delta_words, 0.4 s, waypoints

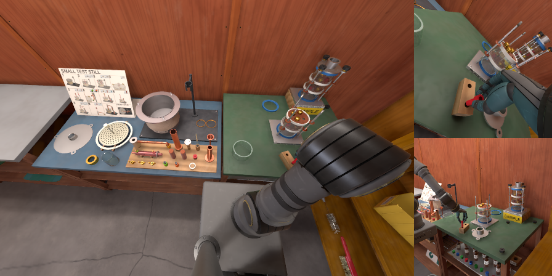R 416 581 265, -1 100 0, 21 0 98, 10, tips 13 24 104, 17 46 105, 3 46 106. Base. Camera 667, 0 84 54, 100 0 0

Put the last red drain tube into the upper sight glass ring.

R right 23 up 115 away 114 cw 16 close 10t500508498i500496498m501497499 B500500500
